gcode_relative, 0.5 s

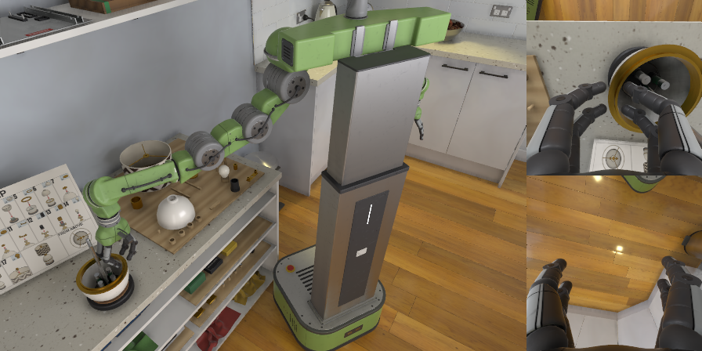R 232 -542 806, 0 0 -100, 71 71 0, 126, tips 18 -74 147, 18 74 147, -18 74 147, -18 -74 147. L -1 817 859, -4 8 -100, -47 88 8, 22, tips 19 19 146, 18 -19 146, -18 -19 147, -18 19 146. Base. Camera -865 704 1734, 73 -32 -61, -42 -91 -3

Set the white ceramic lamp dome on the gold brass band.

T2 G91 G1 X0.3 Y-3.7 Z15.4 A0.5 B-0.1 C0.0 S38.0
T2 M100 (thumb) 0.0 7.9 0.0
T2 M100 (index) 0.0 -8.1 0.1
T2 M100 (middle) 0.0 -7.9 0.0
T2 M100 (ring) 0.0 7.9 0.7
